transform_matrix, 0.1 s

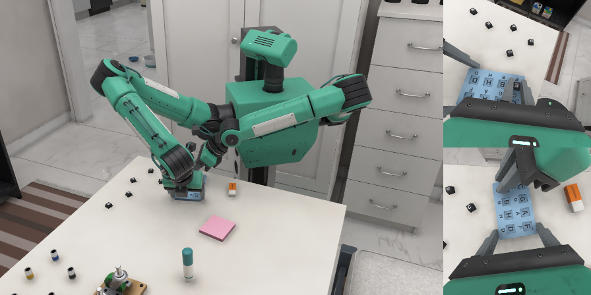R 376 -377 19, -45 16 -88, 32 95 1, 84. L 271 -355 31, -21 -63 -75, -95 32 0, 16. Camera 1344 -483 767, -84 18 -51, 21 98 0
right matrix: -0.833 0.322 -0.449 0.376 0.279 0.947 0.160 -0.377 0.477 0.008 -0.879 0.019; gripper: 0.084
left matrix: -0.245 -0.946 -0.213 0.271 -0.708 0.324 -0.627 -0.355 0.662 -0.003 -0.749 0.031; gripper: 0.016

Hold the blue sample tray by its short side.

right matrix: -0.833 0.321 -0.450 0.376 0.279 0.947 0.160 -0.377 0.478 0.008 -0.878 0.019; gripper: 0.076
left matrix: -0.244 -0.946 -0.213 0.271 -0.708 0.324 -0.627 -0.355 0.663 -0.003 -0.749 0.028; gripper: 0.014
